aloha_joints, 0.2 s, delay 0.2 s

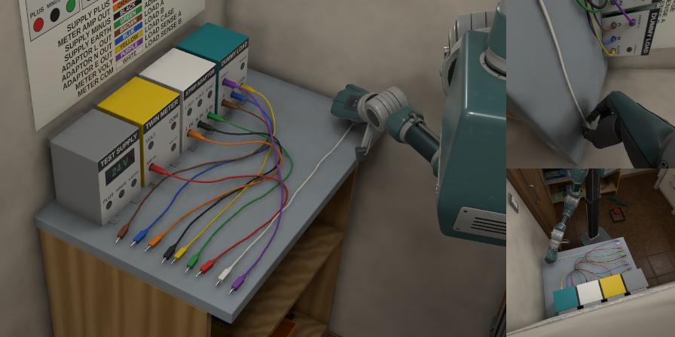R joints -18 8 51 96 1 -35 -37, 238 -626 13, -21 -68 -70, 95 -30 2, 0, tips 15 34 124, 16 56 126, 6 44 69, -10 40 62, -21 39 56. Torso joints 861. Base. Camera 216 921 1104, 12 -76 -63, -98 -20 6
[-0.320, 0.132, 0.882, 1.681, 0.009, -0.614, -0.644, 0.00, 0.015, 0.034, 0.124, 0.016, 0.056, 0.126, 0.006, 0.044, 0.069, -0.010, 0.040, 0.062, -0.021, 0.039, 0.056, 0.861, 0.000, 0.000, 0.000]

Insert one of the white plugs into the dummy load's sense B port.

[-0.342, 0.154, 0.896, 1.764, 0.076, -0.714, -0.675, 0.00, 0.016, 0.042, 0.122, 0.017, 0.047, 0.123, 0.006, 0.044, 0.066, -0.010, 0.041, 0.059, -0.021, 0.040, 0.054, 0.861, 0.000, 0.000, 0.000]
